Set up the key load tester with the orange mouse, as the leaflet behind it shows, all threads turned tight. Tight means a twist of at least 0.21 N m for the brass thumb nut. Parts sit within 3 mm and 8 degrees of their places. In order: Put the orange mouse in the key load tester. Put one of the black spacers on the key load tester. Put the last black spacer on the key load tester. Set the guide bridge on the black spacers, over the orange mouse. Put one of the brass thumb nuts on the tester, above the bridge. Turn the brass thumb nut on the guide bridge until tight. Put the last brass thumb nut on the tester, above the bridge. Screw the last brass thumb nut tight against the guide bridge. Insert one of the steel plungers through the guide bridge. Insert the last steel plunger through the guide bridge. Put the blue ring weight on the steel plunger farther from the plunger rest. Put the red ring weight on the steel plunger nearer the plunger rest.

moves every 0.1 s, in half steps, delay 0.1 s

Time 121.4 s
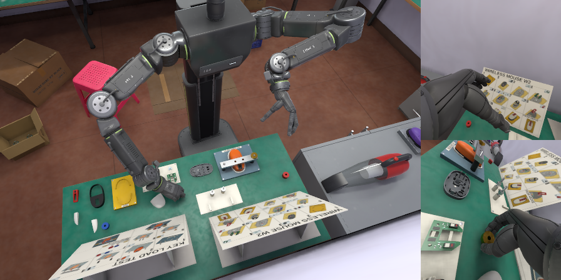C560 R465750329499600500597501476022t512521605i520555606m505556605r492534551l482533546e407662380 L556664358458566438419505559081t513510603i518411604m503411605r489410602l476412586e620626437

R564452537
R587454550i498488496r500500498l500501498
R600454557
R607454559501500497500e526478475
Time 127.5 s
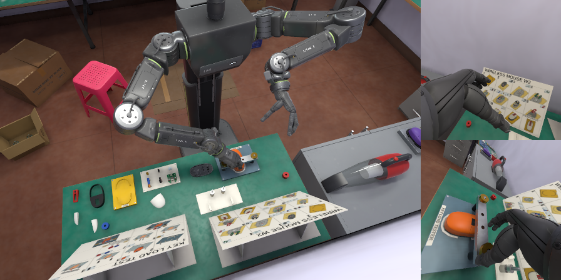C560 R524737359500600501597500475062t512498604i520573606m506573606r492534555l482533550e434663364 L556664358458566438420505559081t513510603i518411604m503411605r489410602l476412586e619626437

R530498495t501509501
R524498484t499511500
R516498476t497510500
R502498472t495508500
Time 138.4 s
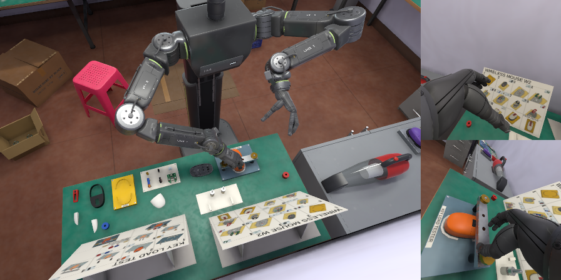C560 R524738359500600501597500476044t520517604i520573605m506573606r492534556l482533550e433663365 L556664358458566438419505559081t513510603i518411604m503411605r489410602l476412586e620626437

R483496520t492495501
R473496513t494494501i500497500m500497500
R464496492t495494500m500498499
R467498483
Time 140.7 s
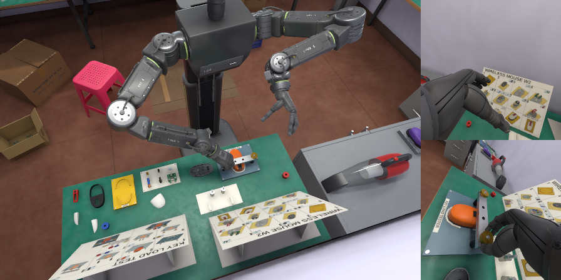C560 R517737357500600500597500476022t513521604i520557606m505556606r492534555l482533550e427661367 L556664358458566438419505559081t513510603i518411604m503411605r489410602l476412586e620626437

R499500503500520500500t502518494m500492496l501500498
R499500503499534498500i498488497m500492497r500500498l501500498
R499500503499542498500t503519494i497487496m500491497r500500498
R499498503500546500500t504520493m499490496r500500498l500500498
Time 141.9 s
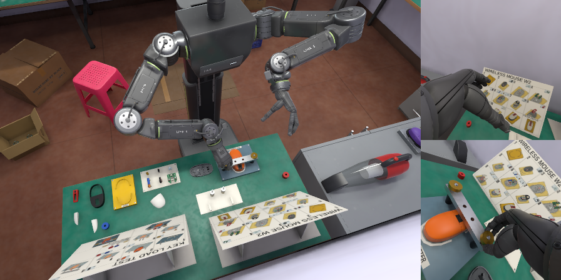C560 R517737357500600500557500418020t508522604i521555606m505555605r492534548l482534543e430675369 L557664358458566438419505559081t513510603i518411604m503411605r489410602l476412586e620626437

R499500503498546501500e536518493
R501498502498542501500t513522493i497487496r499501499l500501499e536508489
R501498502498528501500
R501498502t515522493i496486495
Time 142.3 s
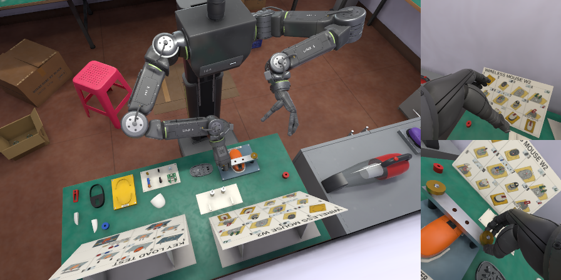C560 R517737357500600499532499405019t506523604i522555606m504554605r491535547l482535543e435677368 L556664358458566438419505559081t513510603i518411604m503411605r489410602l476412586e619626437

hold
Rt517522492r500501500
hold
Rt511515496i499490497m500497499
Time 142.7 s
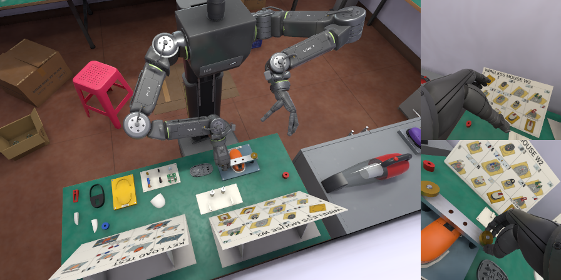C560 R516737357500600499530499405018t509523604i519556606m504551603r491536547l482535542e435677368 L556664358458566438420505559081t513510603i518411604m503411605r489410602l476412586e619626437

Rt500503500i501498500m500502501r500499500
R508496506t497499500i501501500m500504501r500499500
Rt498498500i500501500m500504501
Rt500498500i500502500m500504501
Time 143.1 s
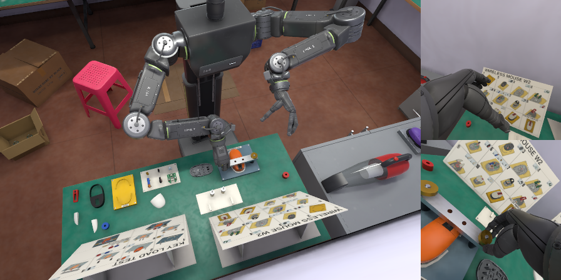C560 R516737357500600499530499405021t506521604i520557606m504553604r491535547l482535542e436677368 L556664358458566438419505559081t513510603i518411604m503411605r489410602l476412586e619626437

Rt501498500i500502500m500503500
Rt503494500i500507499m500508500r500500501l500500501
Rt505489500i500510499m501514500l500499502
Rt505491500r500499505l501498505
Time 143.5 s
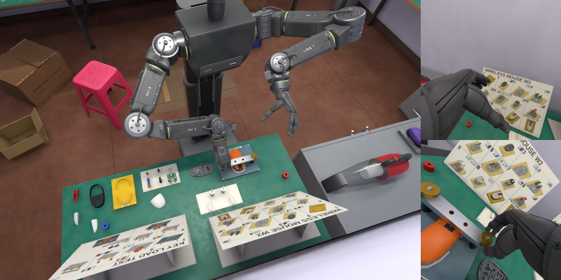C560 R517737357500600499530499405031t507517604i520562606m504560605r491535548l482535543e436677367 L556664358458566438419505559081t513510603i518411604m503411605r489410602l476412586e620626437

R498498501500498500500t504496500i500504500m501506500r500499504l500499503
R498498501500472500500
R499498503501436502500m500499500r500500502l500500501e461464502
R499500503501408502500l501500502
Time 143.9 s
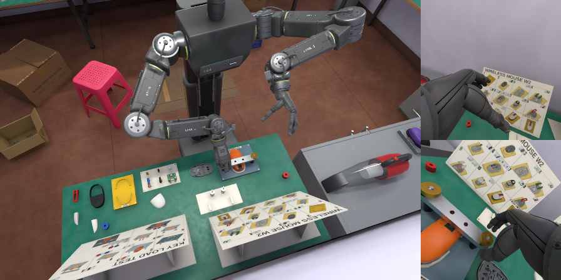C560 R517737357499600499546500411045t512511604i520568605m505569605r492534552l481534546e433675368 L557664358458566438419504559081t513510603i518411604m503411605r489410602l476412586e620626437

R499498503501396502500r500500502
R499498503502394499500r500500502e466436498
R499498503502394499500l500500501
R499498498501420497500l500500501
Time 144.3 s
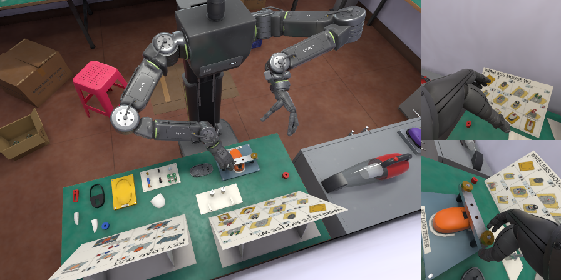C560 R517737358498600500587501451045t512511604i520568605m505568605r492534554l482533548e427664367 L556664358458566438419505559081t513510603i518411604m503411605r489410602l476412586e620626437

R501498496501458497500r500500501l500500501
hold
R501498502r500499501
hold
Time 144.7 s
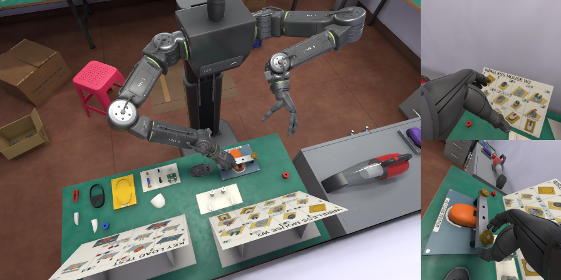C560 R517737357499600500597501476045t512511604i520568605m505568605r492534555l482533549e428660366 L556665358458566438419505559081t513510603i518411604m503411605r489410602l476412586e620626437

hold
Rl500499501
Rt500501500i499499500
Rt500505500i499495500m500496500
Ri500495500
Rt500505500i500495500m500496500
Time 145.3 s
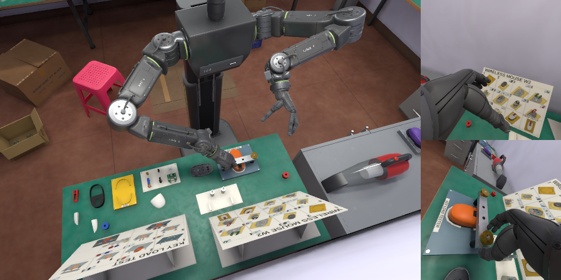C560 R517737357499600500597501476037t512515604i520563605m505565605r492533556l482532550e428660366 L556664358458566438419505559081t513510603i518411604m503411605r489410602l476412586e620626437

Rt500504500i500495500m500496500
Ri500495500m500496500
Rt500503500i500495500m500496500
Rt500503500i500495500m500496500
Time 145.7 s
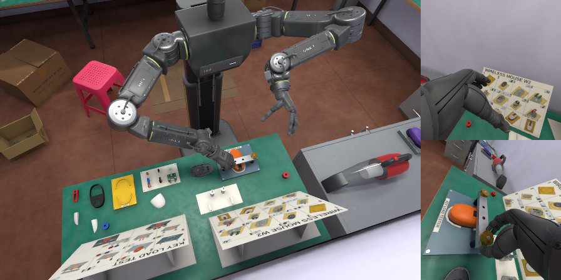C560 R517737357499600500597501476029t512518604i520559605m505561605r492533556l482532550e428660366 L556664358458566438419505559081t513510603i518411604m503411605r489410602l476412586e620626437

Rt500503501i500499500m500496501
Rt500503501m500496501
Rt500499500m500496500
Rm500494500
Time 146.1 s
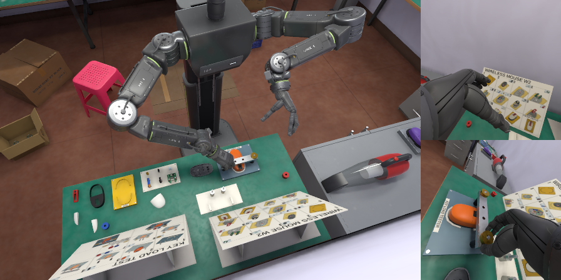C560 R517737357499600500597501476026t512519605i520558606m505557606r492533556l482532550e428660366 L556664358458566438419505559081t513510603i518411604m503411605r489410602l476412586e620626437

Rt501509498i499495499m500496498r500500499
Rt501518496i499491498m500493497r500500498l501501498
Rt502522494i499489497m500491495r500500497
R499500503500512500500t501518495i499491498m500492497
R499500503500526500500t501518495m500491497r500500497l501500498
R501498502500538500500
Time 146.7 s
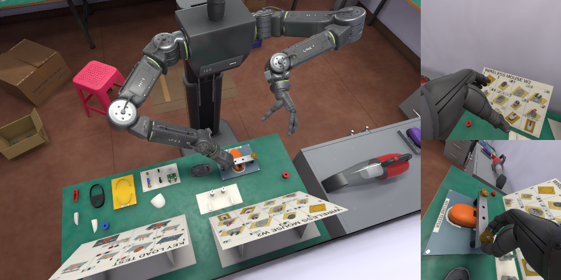C560 R517737357499600500596501471022t513521604i520556605m505556605r492533553l482533548e427662367 L556664358458566438419505559081t513510603i518411604m503411605r489410602l476412586e620626437

R500498500499544498500t502519494i498490497m499490496r500500498l500500498
R498498501499546498500t504521493i498489497m499488495r500500498l500500498
R498500501498546501500t506522493r500500498
R498500501498546501500t508522493r500500498l500500498
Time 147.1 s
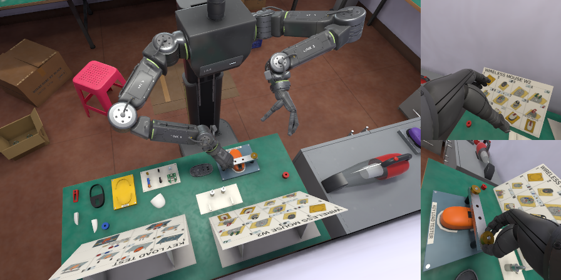C560 R517737357500600501585501447021t508522604i521556605m505556605r492533550l482533546e426668368 L557664358458566438419505559081t513510603i518411604m503411605r489410602l476412586e620626437

R498498501500546500500i498489496r500501498
R501498504500546500500e520520496
R501498504500546500500
R502498506500546500500t510521493i498489496m500492497r500501499l500501499
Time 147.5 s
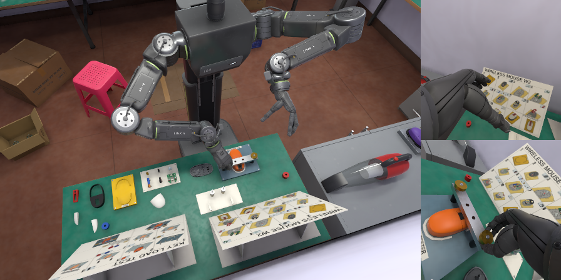C560 R517737357500600501563501422018t507523604i521555605m505553604r492534548l482533544e429672368 L556664358458566438419505559081t513510603i518411604m503411605r489410602l476412586e619626437

R502498506500546500500
R502498506500546500500t514521493
R501498504500544500500e539510490
R502498506498534501500t517521493m499491496r499501499l500501499
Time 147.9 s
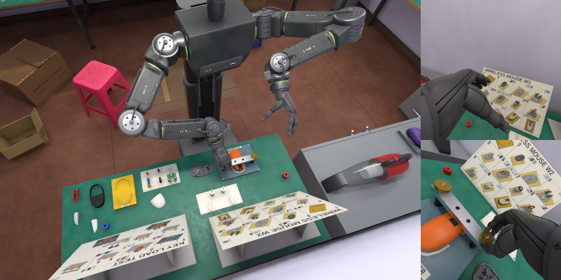C560 R517737357500600501541501409018t505524603i521555605m506554605r492535548l482534543e434676368 L556664358458566438419505559081t513510603i518411604m503411605r489410602l476412586e619626437

hold
R506498506501506502500t517520493i497488496m499495498
Ri497487496m500497499r500501500
hold
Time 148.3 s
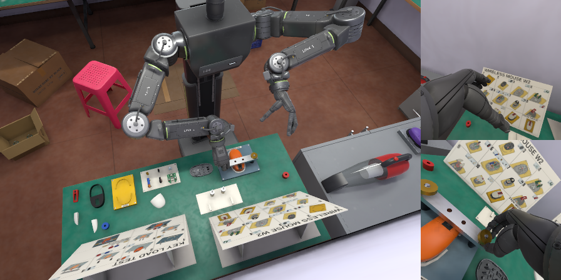C560 R515737356500600500530500405014t507526603i520556605m505549603r491536547l481535542e436676367 L556664358458566438420505559081t513510603i518411604m503411605r489410602l476412586e619626437

Rt512518494i498488497m500499500
R510496505t507508498i499495499e507494496
Rt501500500i501500500m499500500r500499500e510488493
R508494506t501499500i500501500m500501500
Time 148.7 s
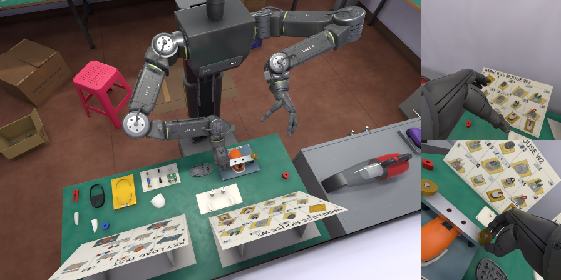C560 R516737356500600500530501405015t506525603i520556605m505550603r491536547l481535542e436675366 L556664358458566438419505559081t513510603i518411604m503411605r489410602l476412586e620626437

Rt502499500i500502500m500502500
R506496506t502499500i500503500m500502500
Rt503498500i500504500m500503500
Rt506490500i500510500m501513500r500500503l501498502
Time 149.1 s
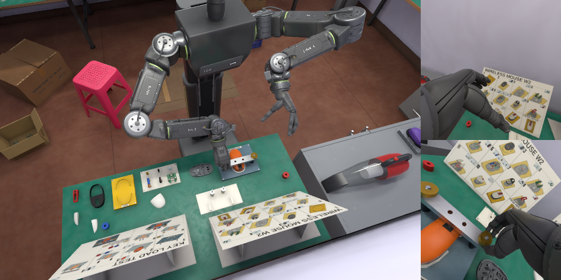C560 R517737357500600500530500405022t505521603i520559605m504553604r492535547l481535542e437674366 L556664358458566438419505559081t513510603i518411604m503411605r489410602l476412586e620626437

Rt509487501i500510500m501517500r500499503l501498505
Rt509487501i500506500m501515501r500499506l500499503
R501500502500486500500t504495501m500506501l500501504
R499500503500450500500t500501500m500500501r500499504l500500503
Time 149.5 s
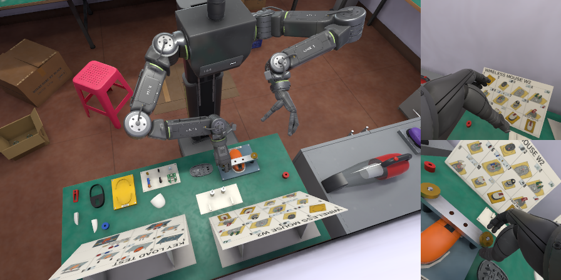C560 R517737357500600501531501405047t514509604i520568605m505569605r492534552l482533546e437674366 L557664358458566438419505559081t513510603i518411604m503411605r489410602l476412586e620626437

R499500503500418500500l501499503e452462507
R497498503499400498500r500500502
R497498503501394497500l500500501e461438502
R499498503502392499500l500500501
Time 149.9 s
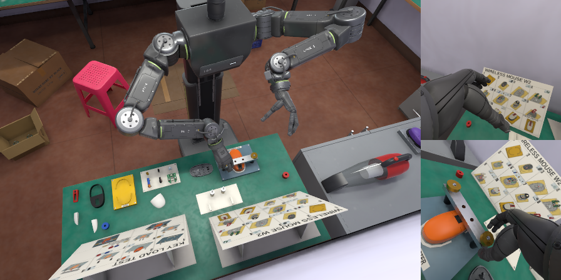C560 R517737357499600501573501431045t513511604i520568605m505568605r492534555l482533549e428666367 L556664358458566438420505559081t513510603i518411604m503411605r489410602l476412586e620626437

R500498500501406497500
R504498499499442496500
R503498501
hold
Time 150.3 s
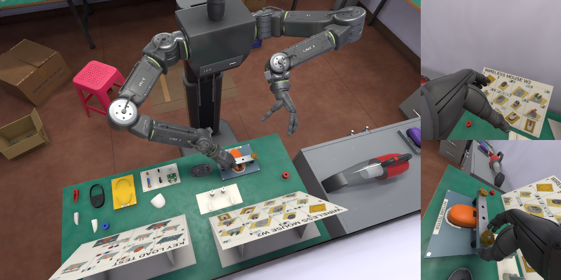C560 R517737357500600500597500475044t513511604i520568605m505568605r492534555l482533550e429657365 L556665358458566438419504559081t513510603i518411604m503411605r489410602l476412586e620626437

R499500504
hold
hold
Rt500502500i500498500m500498500
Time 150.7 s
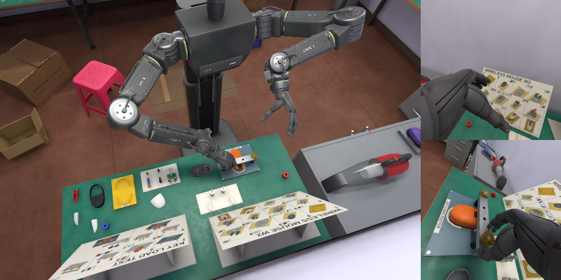C560 R517737357500600500597500476044t513511604i520568605m505568605r492534555l482533550e429657365 L556664358458566438419505559081t513510603i518411604m503411605r489410602l476412586e620626437

Rt500505500i500495500m500495500
hold
Rt500504500i500495500m500495500
Rt500504500i500495500m500495500
Ri500495500m500495500
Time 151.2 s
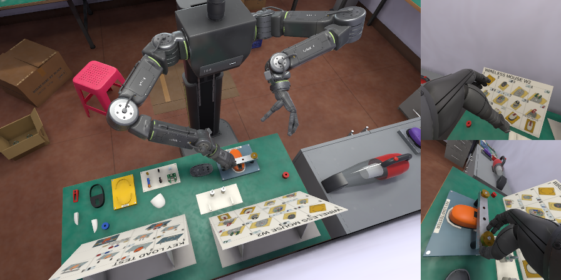C560 R517737357500600500597500476034t513516604i520562605m505562605r492534555l482533550e429657365 L556664358458566438419505559081t513510603i518411604m503411605r489410602l476412586e620626437

Rt500504500i500495500m500495500
Rt500503500i500495500m500495500
Rt500504500i500495500m500495500
Rt500499500i500495500m500495500
